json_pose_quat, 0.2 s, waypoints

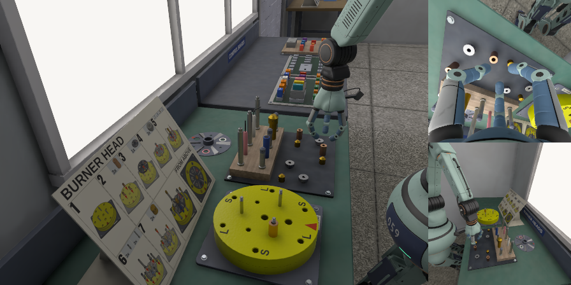R 151 -308 945, 1 1 -100, 42 91 1, 36, tips 0 -27 147, 23 13 147, -23 13 147. Base. Camera 542 529 1448, -5 -86 -51, -99 9 -5
{"arm": {"position": [0.151, -0.308, 0.945], "rotation": [0.004, 0.215, 0.977, 0.004], "gripper": 0.036, "thumb": [0.000, -0.027, 0.147], "index": [0.023, 0.013, 0.147], "middle": [-0.023, 0.013, 0.147]}, "base": [0.000, 0.000, 0.000]}

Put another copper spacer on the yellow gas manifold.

{"arm": {"position": [0.143, -0.322, 0.921], "rotation": [0.000, 0.214, 0.977, -0.002], "gripper": 0.037, "thumb": [0.000, -0.027, 0.146], "index": [0.023, 0.014, 0.146], "middle": [-0.023, 0.014, 0.146]}, "base": [0.000, -0.001, 0.000]}
